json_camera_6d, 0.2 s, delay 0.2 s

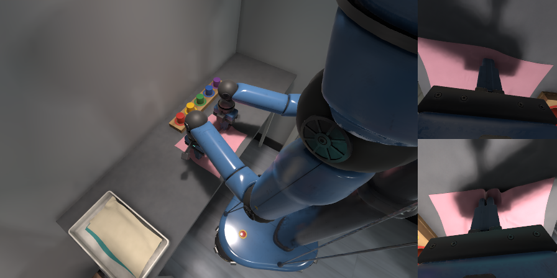R 72 -59 927, 1 56 83, 80 49 -34, 2. L -41 68 842, 0 56 83, -80 -50 34, 0. Base. Camera 748, -1 -56 -83
{"right": {"position": [0.072, -0.059, 0.927], "rotation": [0.598, -0.668, 0.443, 0.801, 0.494, -0.338], "gripper": 0.002}, "left": {"position": [-0.041, 0.068, 0.842], "rotation": [-0.602, 0.661, -0.447, -0.798, -0.496, 0.342], "gripper": 0.000}, "base": [0.000, 0.000, 0.000]}

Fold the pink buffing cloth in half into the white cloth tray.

{"right": {"position": [0.072, -0.058, 0.928], "rotation": [0.600, -0.666, 0.443, 0.800, 0.493, -0.341], "gripper": 0.001}, "left": {"position": [-0.043, 0.064, 0.839], "rotation": [-0.603, 0.662, -0.445, -0.798, -0.496, 0.342], "gripper": 0.040}, "base": [0.000, 0.000, 0.000]}
